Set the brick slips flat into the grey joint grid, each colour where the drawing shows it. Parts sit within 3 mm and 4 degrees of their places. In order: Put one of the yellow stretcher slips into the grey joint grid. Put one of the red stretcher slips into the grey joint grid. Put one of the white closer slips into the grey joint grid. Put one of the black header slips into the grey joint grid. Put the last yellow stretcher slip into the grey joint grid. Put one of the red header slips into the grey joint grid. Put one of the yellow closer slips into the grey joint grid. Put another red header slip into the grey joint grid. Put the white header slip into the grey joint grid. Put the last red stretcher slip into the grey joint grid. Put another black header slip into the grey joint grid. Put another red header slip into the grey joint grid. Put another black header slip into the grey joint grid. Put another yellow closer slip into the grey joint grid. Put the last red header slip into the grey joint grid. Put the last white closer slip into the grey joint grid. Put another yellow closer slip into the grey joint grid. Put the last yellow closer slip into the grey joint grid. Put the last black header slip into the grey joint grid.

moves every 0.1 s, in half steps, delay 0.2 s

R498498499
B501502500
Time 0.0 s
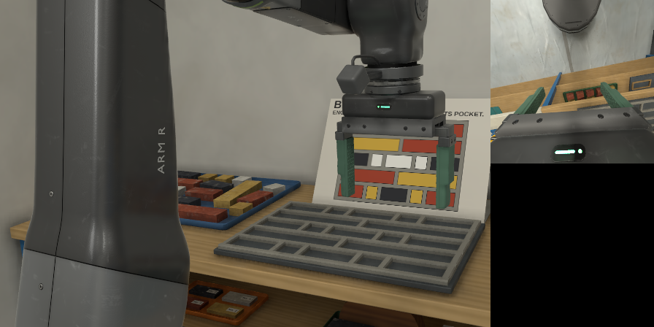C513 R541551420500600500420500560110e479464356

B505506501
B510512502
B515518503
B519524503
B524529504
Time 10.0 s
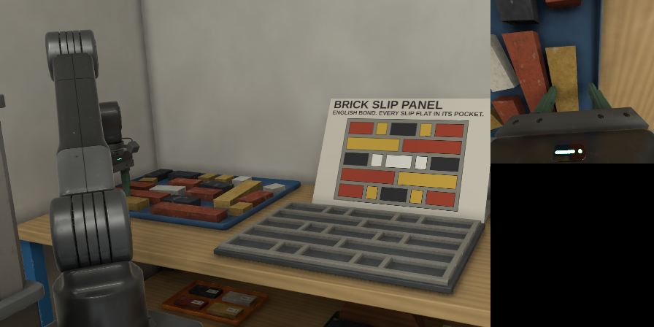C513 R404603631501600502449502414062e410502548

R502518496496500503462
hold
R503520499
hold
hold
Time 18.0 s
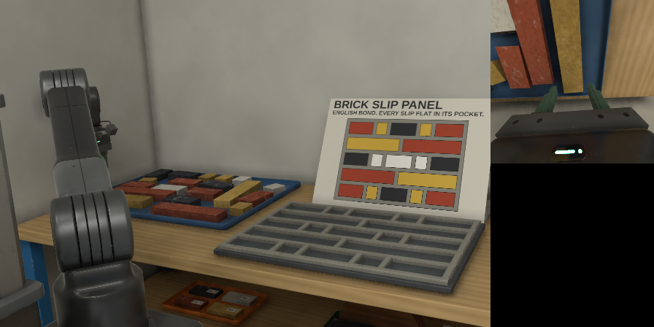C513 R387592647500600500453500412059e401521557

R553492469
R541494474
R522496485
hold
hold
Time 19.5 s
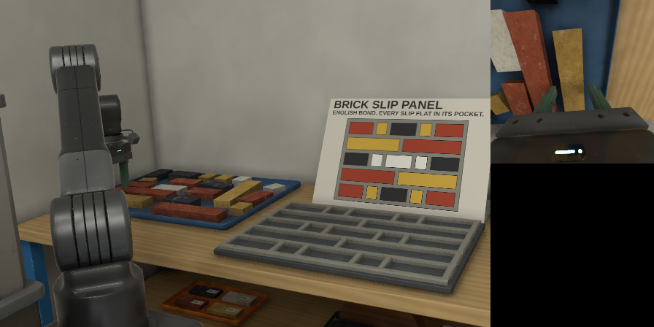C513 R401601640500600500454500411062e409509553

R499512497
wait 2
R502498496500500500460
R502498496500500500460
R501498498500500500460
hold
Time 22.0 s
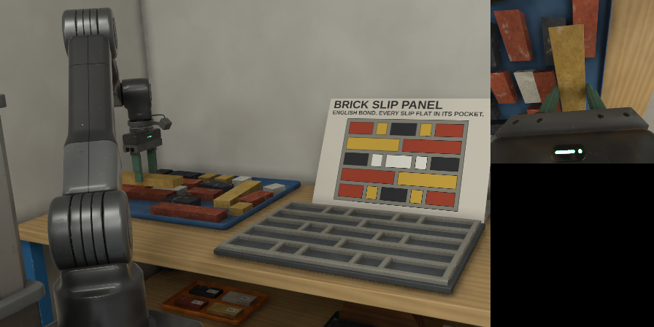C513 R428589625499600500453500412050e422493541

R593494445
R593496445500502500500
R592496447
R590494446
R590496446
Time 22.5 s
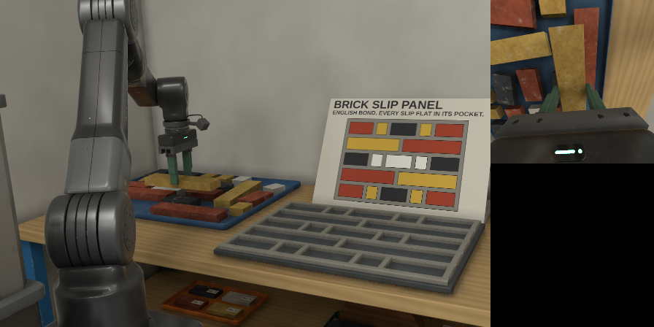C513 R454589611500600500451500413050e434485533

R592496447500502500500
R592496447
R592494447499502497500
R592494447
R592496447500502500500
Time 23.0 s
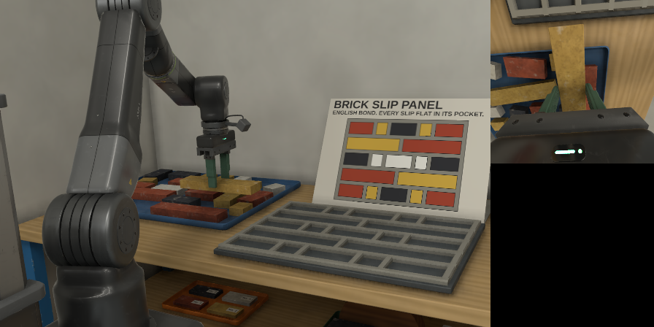C513 R479588597499600500451500413050e446481526

R592498447
R590496446
R590496446
R592498447501502498500
R591504449
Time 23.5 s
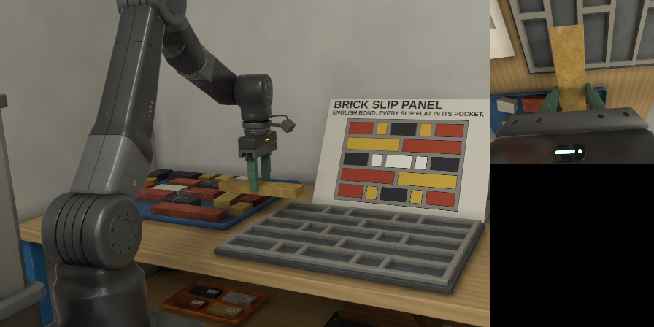C513 R505588583499600500450500414050e457479521

R586508449
R576514455
R561518462
R543522475
R526520485
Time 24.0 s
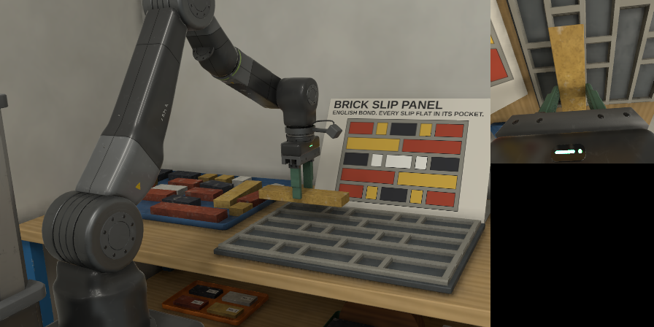C513 R528592570500600501449500414050e470482518

R512510490
hold
hold
hold
hold
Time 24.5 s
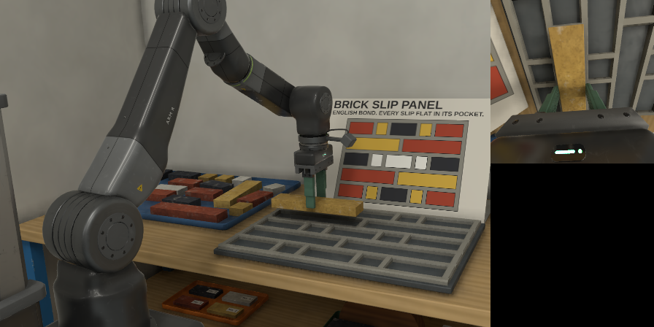C513 R534596567500600500449500414050e475484518

hold
R497496501
R496496503
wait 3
R496508498
R496520498
R498526499
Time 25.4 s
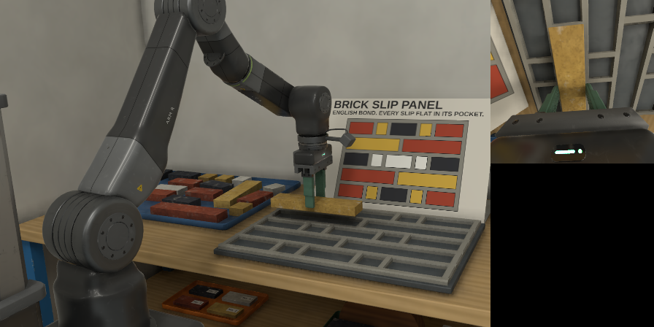C513 R534596568500600500449500414050e474484519

R500526500
R498520499
R499510497
hold
hold
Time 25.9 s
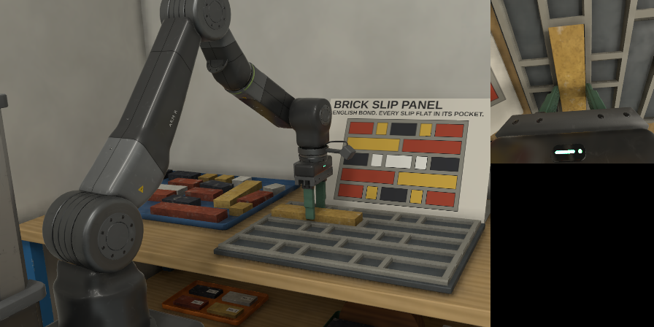C513 R533603568500600500449500414050e476487521

R498498499
hold
R498502499500502500514
R498500499500502500505
R498500499500500500500
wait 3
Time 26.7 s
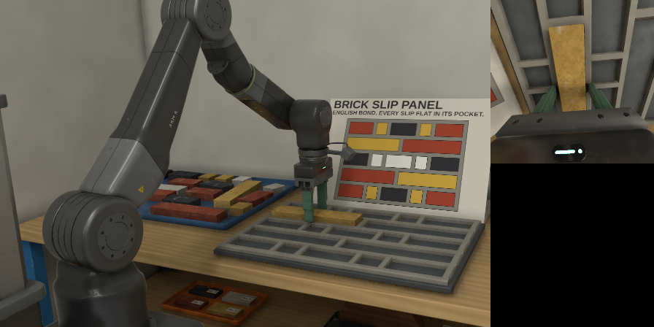C513 R533603568500600500449500414064e477488522

hold
hold
R498496499
R498484499
R496468500
R486452504
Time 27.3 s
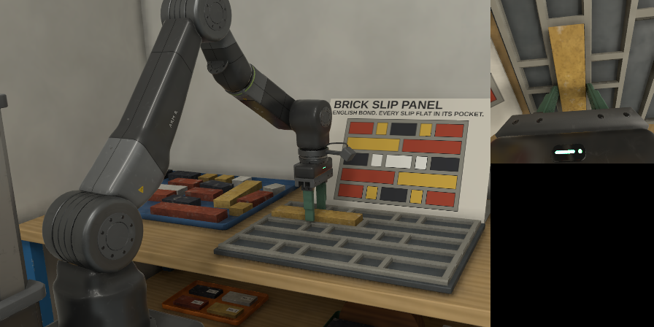C513 R533603568500600500449500414055e477487521

R472444510
R446450521
R419464532
R405476538
R402486538500500500507
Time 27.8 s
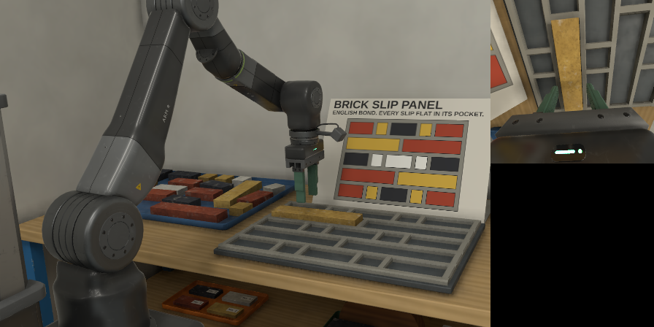C513 R527592570500600500449500414055e470482518

R402492538
R403496541
R402498538
R402498538
R402498538
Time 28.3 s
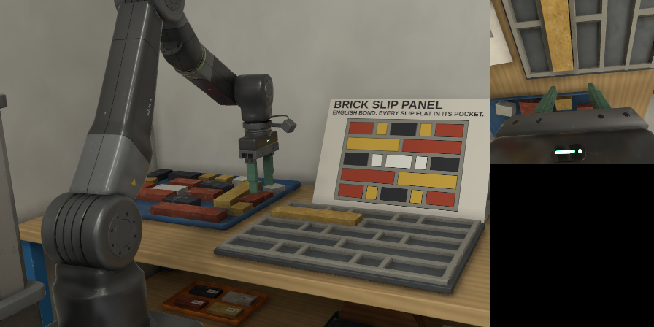C513 R500588581501600500449500414062e456478518

R402500538
R402500538
R405498538
R417498533
R431498527
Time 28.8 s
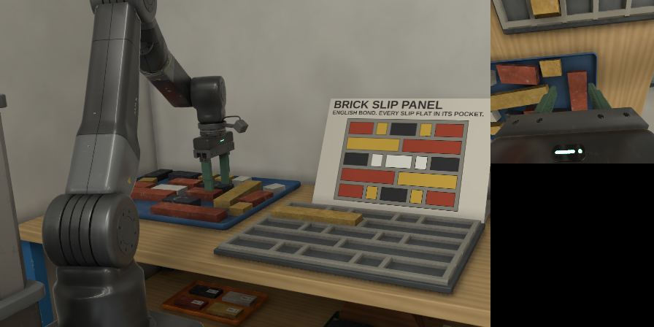C513 R473588592501600500449500414062e444477521

R448498520
R461498513
R478498507
hold
hold
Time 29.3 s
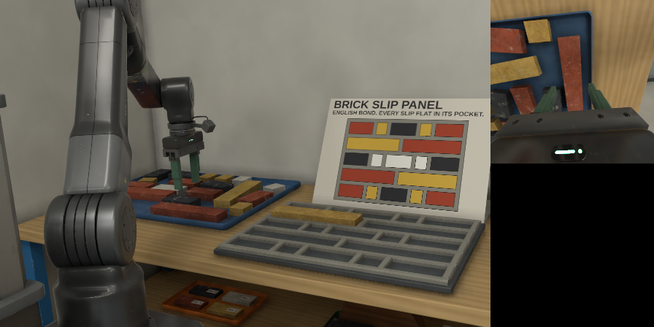C513 R456588599501600500449500414062e436479524

hold
hold
R502498496
R503498495
hold
hold
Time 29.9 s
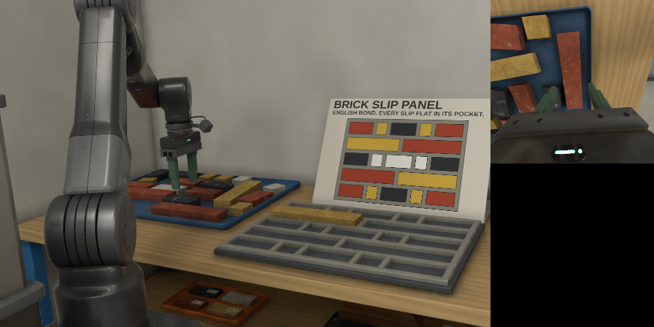C513 R455588600500600500449500414062e436479524

hold
R501512498
R501526498
R501540498
R499548497
R499550497
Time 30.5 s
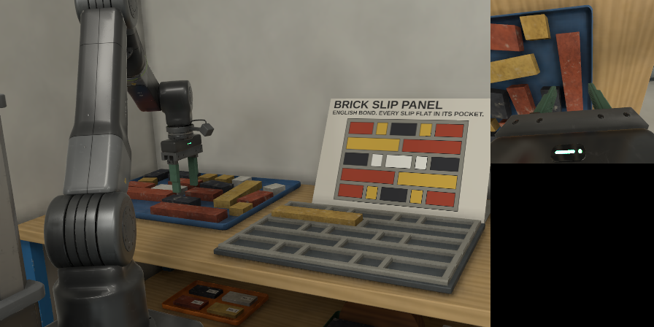C513 R455591600500600500449500414062e436480526

R501544498
R502536496
R500524496
R499512497
R501504498
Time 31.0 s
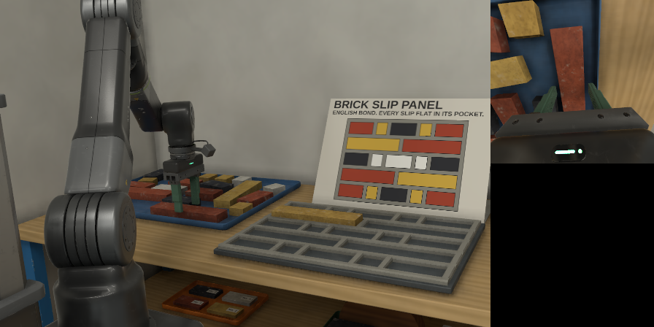C513 R455604600500600500449500414062e436484532

hold
hold
R501498498500500500460
R499498497500500500460
R499498497500500500460
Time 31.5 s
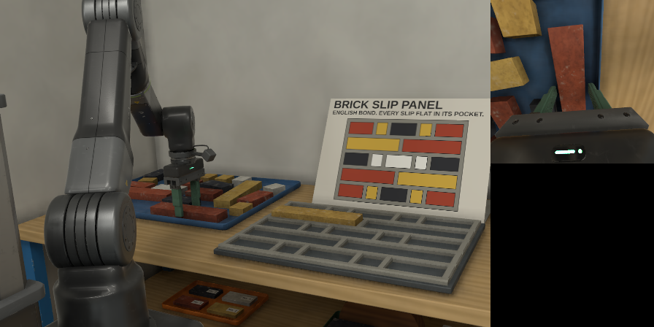C513 R455606599500600500449500414062e436485533

R499498497500500500460
R501498498500500500490
R501498498500500500490
R501498498500500500490
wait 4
R499482497
R501466498
R506446494
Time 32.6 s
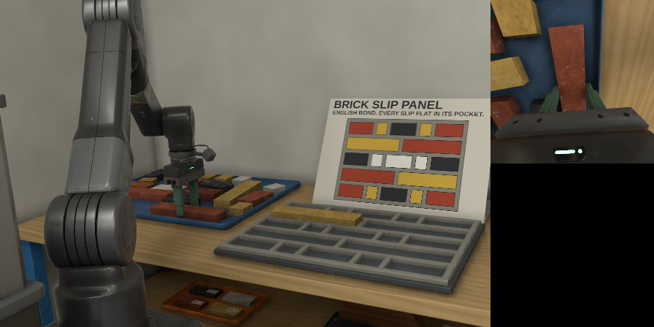C513 R455606599500600499449500414050e436485533

R517434489
R545438476
R574454463
R591470453
R594480451
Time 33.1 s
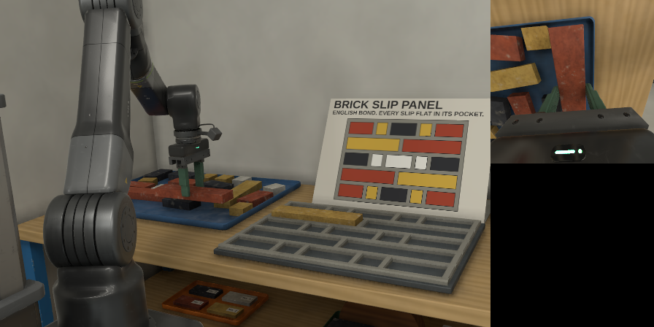C513 R462592596500600500449500414050e438479525

R594490451
R594494451
R594496451
R594496451
R594496451
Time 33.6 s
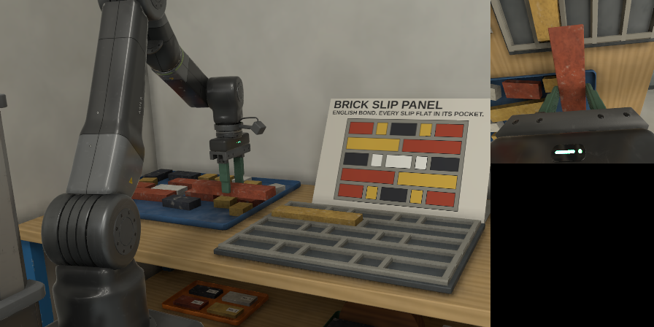C513 R488589583500600500449500414050e449476519

R594498451
R594498453
R595496454
R594496453
R594496453
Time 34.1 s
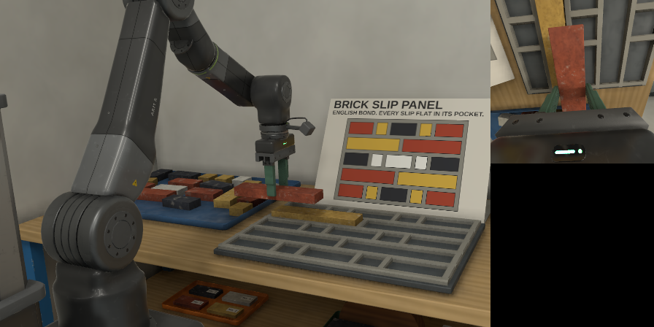C513 R515589571500600500449500414050e461477515

R594496453
R594496453
R594496453
R594496453
R592498452
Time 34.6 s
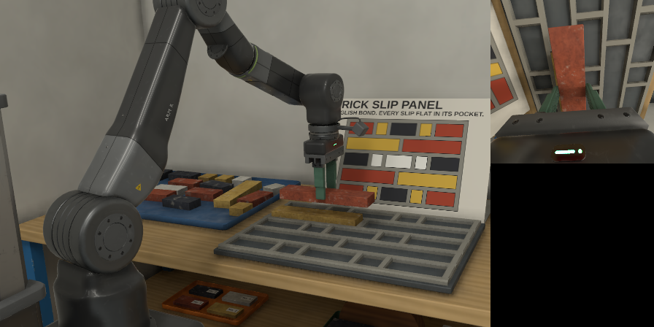C513 R541589558500600500449500414050e475481513

R592500452
R592502452
R591508453
R578514460
R561518467
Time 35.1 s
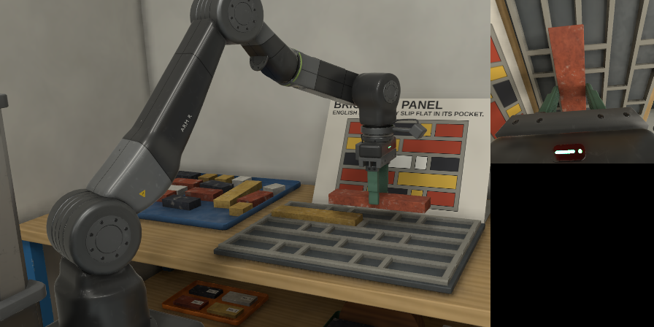C513 R568590545500600500449499414050e491489510

R542520477
R526518485
R513510493
hold
hold
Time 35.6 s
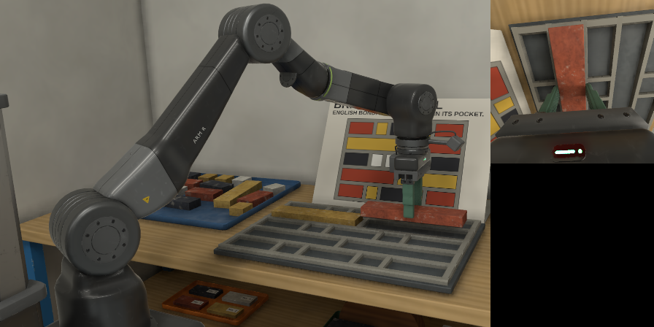C513 R582596538500600500449500414050e502498509

hold
hold
hold
R495494502
hold
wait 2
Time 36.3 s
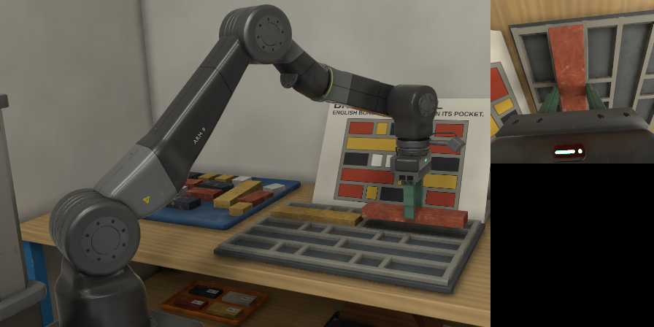C513 R582596539500600500449500414050e503498509

R498508499
R498520499
R498526499
R496524500
R496518500
R498510499
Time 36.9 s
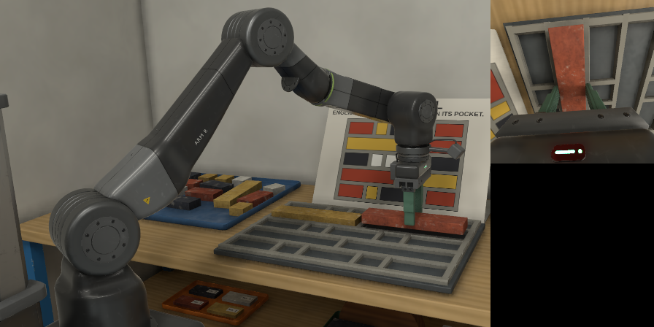C513 R582600539500600500449500414050e504500510

R498502499
hold
hold
R498500499500502500514
R498500499500502500505
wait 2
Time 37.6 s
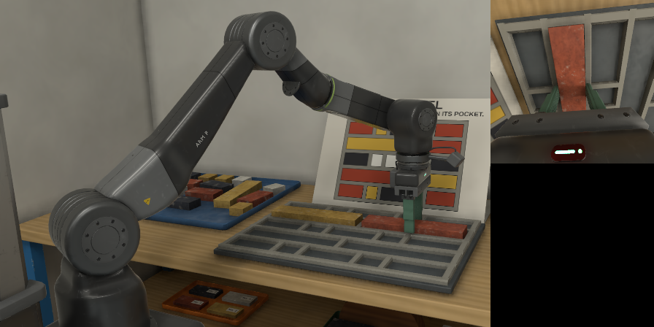C513 R582604539500600500448500414050e505501510

hold
hold
R496488500
R496474500
R489460503
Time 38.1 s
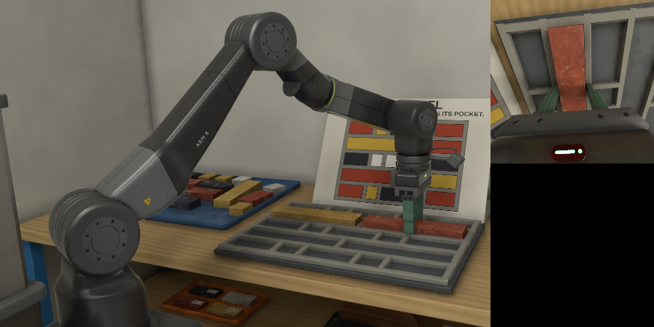C513 R582604539500600500448500415055e505501510

R476452510
R454454523500504500500
R428466536500508500500
R415478545500510500500
R409486551500510500500
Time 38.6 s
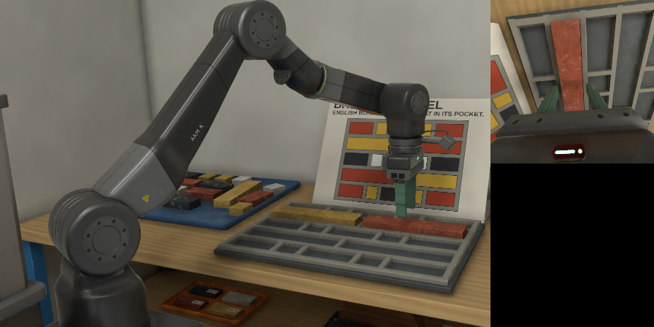C513 R576594541500600500447500415055e499495510

R412492555500508500507
R415496561500508500500
R419498566500510500500
R424498570500510500500
R430500576502508501500
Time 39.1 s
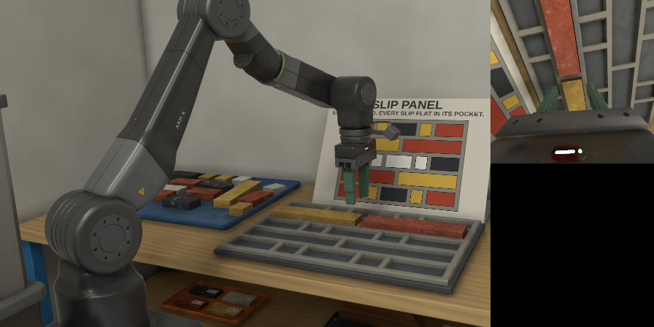C513 R553591556500600500440500420062e484487514

R436500581502508501500
R441498584500510500500
R446498589500510500500
R451498592502508501500
R457498593502508501500
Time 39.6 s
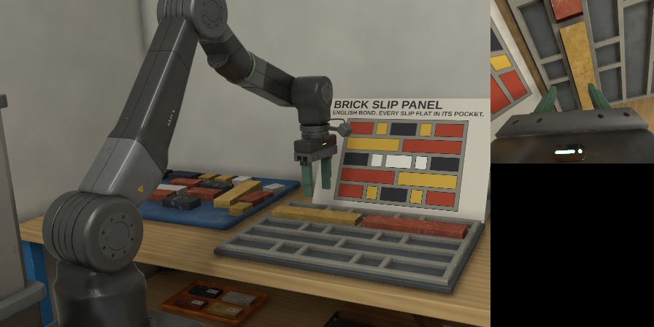C513 R534591577501600499433500426062e474487523

R462498593500510500500
R464500597500510500500
R466502597502510501500
R469502597502508501500
R473504597502508501500
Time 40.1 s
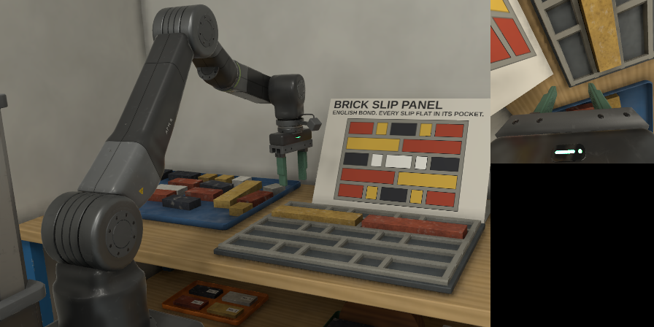C513 R523591604501600499426500433062e470496537

R475508598502506501500
R477512590500504500500
R480516575
R484518559
R489518542
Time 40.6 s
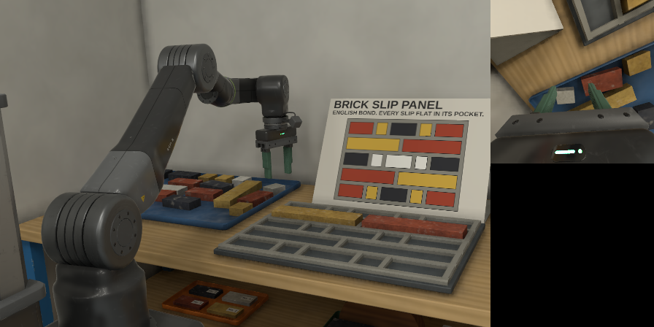C513 R515593630500600499422499438062e467515553

R494514524
hold
R500498500
R499498497
hold
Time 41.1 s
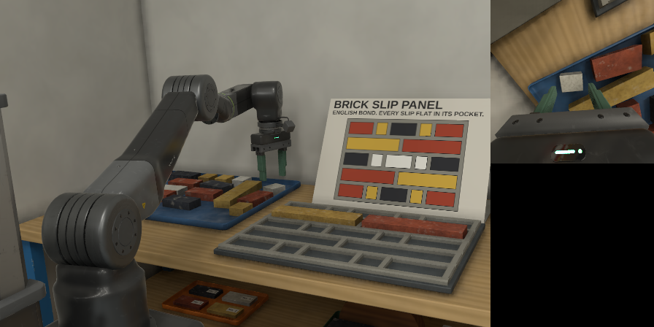C513 R512597641500600499422499438062e467529561

R499508497
R501524498
R501536498
R502536496
R499524497
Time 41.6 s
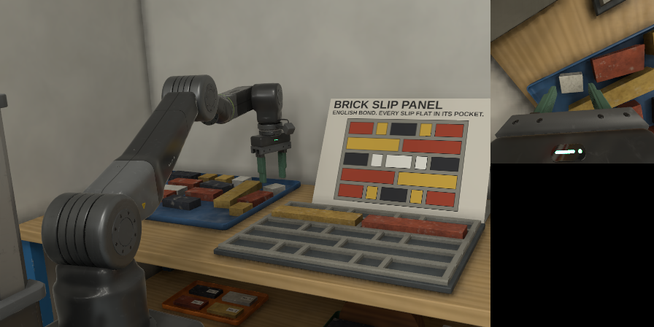C513 R512600641500600499422500438062e467530561

R499510497
hold
hold
R499498497502500501460
R499498497502500501460
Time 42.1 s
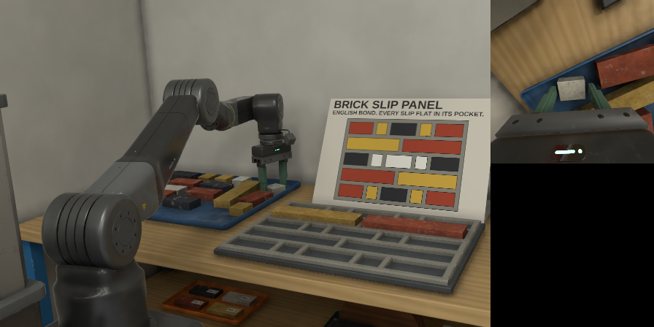C513 R512606641500600499422500438062e467531562

R499498497500500500460
hold
R499498497500500500460
R499498497500500500490
R501498498501500498490
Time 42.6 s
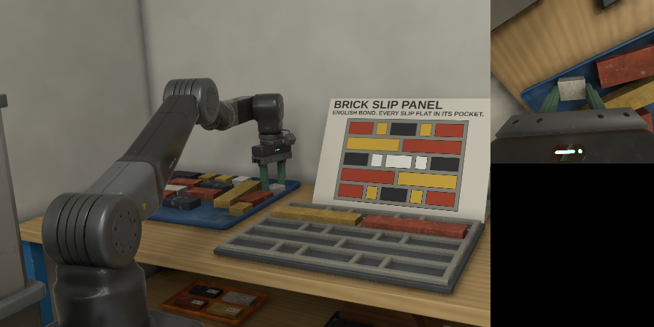C513 R512606641500600500422500438050e467531562

R501498498501500498490
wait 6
R500500496
hold
R502500496
hold
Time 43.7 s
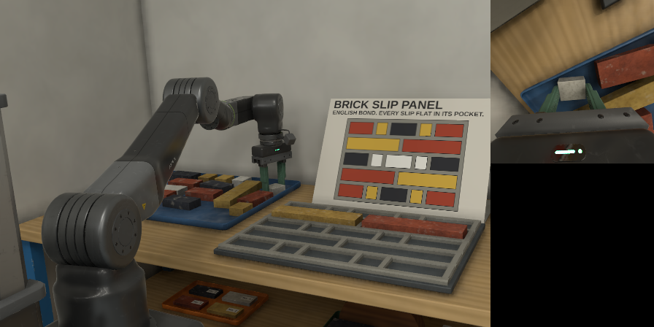C513 R512606641500600500422500438049e467530561

hold
R499484497
R500466496
R500446491500498500500
R504440480
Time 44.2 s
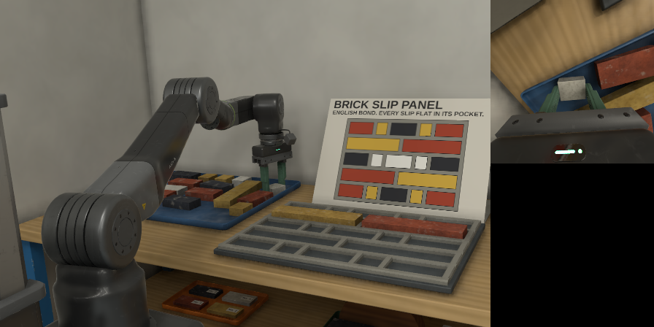C513 R513605641500600500422500438049e467530561

R511444449500496500500
R519456417500492500500
R523468401500490500500
R525480398500490500500
R525490398499490502500
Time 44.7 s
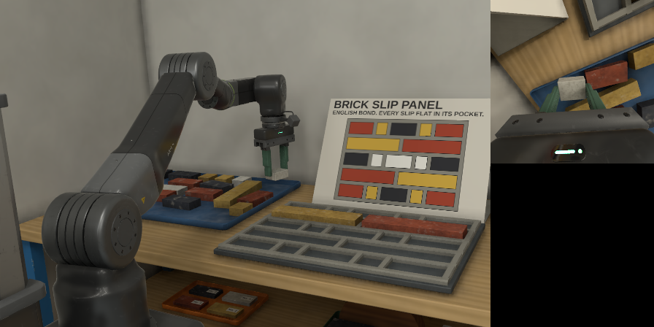C513 R515591630500600500424500435049e467514553

R527494399499490502500
R530496398498492499500
R530496398498492499500
R532496399500490500500
R535496401500490500500
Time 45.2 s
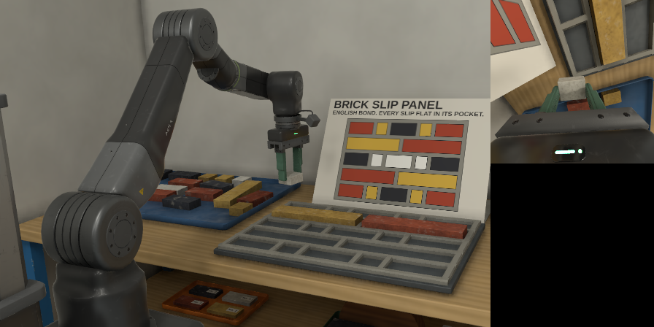C513 R523589603500600500430500428049e470495535

R537498402498492499500
R540498404498492499500
R544498406500490500500
R546498406500490500500
R550498407498490499500
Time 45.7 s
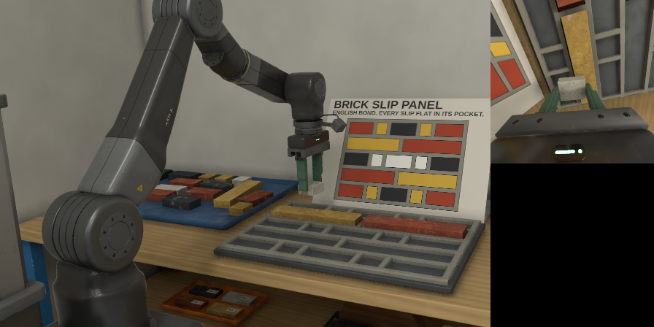C513 R533589576500600500437500422049e473485521

R553498410498490499500
R558498413500492500500
R560500414500492500500
R561504417500492500500
R560508421
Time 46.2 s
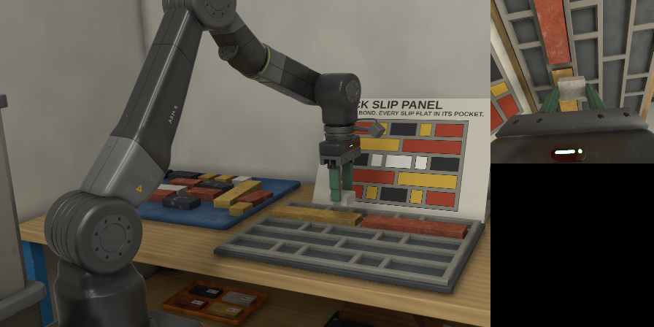C513 R548589551500600500445500417049e480482510

R557516433499498497500
R546522448
R529524463
R518520475
R507512488
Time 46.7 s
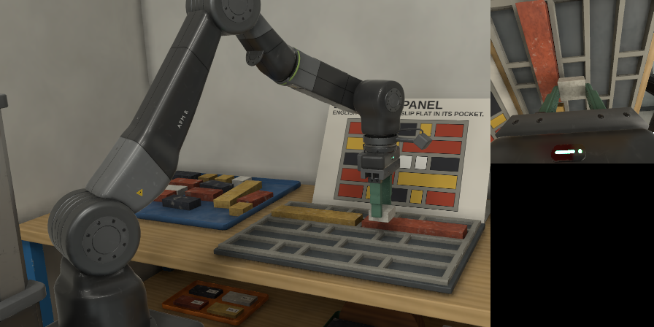C513 R565593532500600500448500414049e491486503

R500502496500500500500
hold
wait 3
R497498501
R496498503
hold
